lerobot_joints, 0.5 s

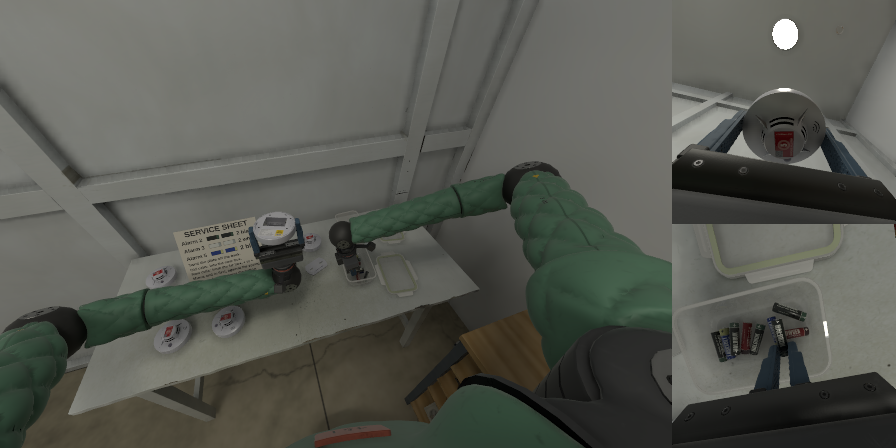R joints 79 48 -111 116 66 -80 -11, 616 -239 46, -1 -21 -98, -100 8 -1, 13. L joints 58 30 -96 110 -125 -100 -84, 568 -2 378, 0 -1 100, 0 -100 -1, 99. Torso joints 753. Base. Head -17 42. Camera 144 -27 758, 70 -22 -68, -29 -96 0
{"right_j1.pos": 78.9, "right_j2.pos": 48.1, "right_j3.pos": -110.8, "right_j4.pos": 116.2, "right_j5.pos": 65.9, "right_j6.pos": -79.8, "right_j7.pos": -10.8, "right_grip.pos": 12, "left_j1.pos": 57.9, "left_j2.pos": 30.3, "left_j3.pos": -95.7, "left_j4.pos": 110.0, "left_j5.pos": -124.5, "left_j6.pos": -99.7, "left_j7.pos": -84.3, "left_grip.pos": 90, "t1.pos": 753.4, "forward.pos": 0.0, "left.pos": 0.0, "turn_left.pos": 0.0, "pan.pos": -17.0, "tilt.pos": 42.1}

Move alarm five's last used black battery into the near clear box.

{"right_j1.pos": 78.2, "right_j2.pos": 47.9, "right_j3.pos": -111.0, "right_j4.pos": 115.5, "right_j5.pos": 65.3, "right_j6.pos": -79.2, "right_j7.pos": -11.0, "right_grip.pos": 0, "left_j1.pos": 58.0, "left_j2.pos": 30.3, "left_j3.pos": -95.7, "left_j4.pos": 109.9, "left_j5.pos": -124.4, "left_j6.pos": -99.7, "left_j7.pos": -84.2, "left_grip.pos": 81, "t1.pos": 753.2, "forward.pos": 0.0, "left.pos": 0.0, "turn_left.pos": 0.0, "pan.pos": -16.9, "tilt.pos": 42.0}
